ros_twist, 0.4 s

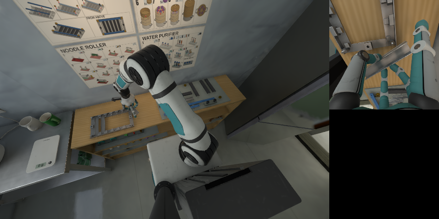R 532 282 881, 0 0 -100, 44 -90 1, 29, tips 0 -23 146, 100 -32 140, 14 18 146, -12 18 146, -89 -29 145. Base. Camera 7 169 1631, 49 -15 -86, -30 -96 0

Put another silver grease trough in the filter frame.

twist: {linear: {x: -0.061, y: 0.283, z: -0.007}, angular: {x: -0.01, y: 0.01, z: -0.62}}
gripper: {position: 0.014}
thumb: {thumb_x: 0.000, thumb_y: 0.000, thumb_z: 0.000}
index: {index_x: 0.000, index_y: 0.000, index_z: 0.000}
middle: {middle_x: 0.000, middle_y: 0.000, middle_z: 0.000}
ring: {ring_x: -0.003, ring_y: -0.003, ring_z: -0.002}
little: {little_x: 0.000, little_y: 0.000, little_z: 0.000}
cmd_vel: {linear: {x: 0.000, y: 0.000}, angular: {z: 0.000}}
